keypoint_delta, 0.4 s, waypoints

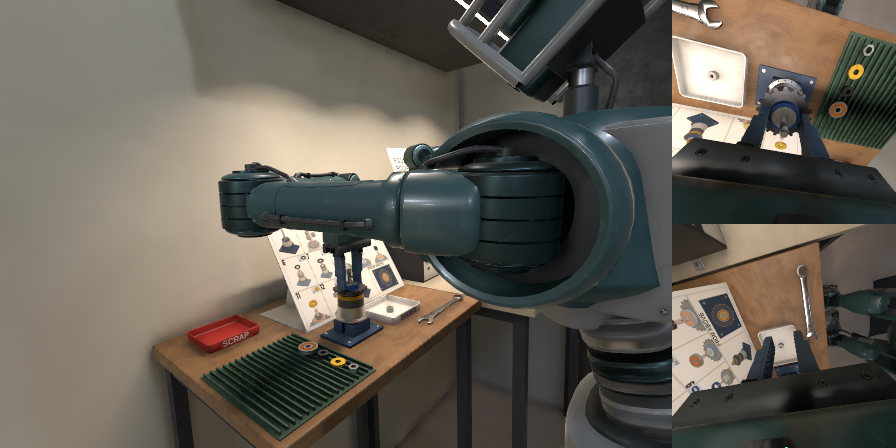R 220 157 897, 1 100 0, 72 -1 -69, 28. L 18 224 738, 0 100 0, -69 0 -73, 41. Base. Camera 1227, -1 13 99, 100 6 0

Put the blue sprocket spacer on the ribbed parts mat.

R500500500500500500500500500 L499450499507501508493501493 B500500500
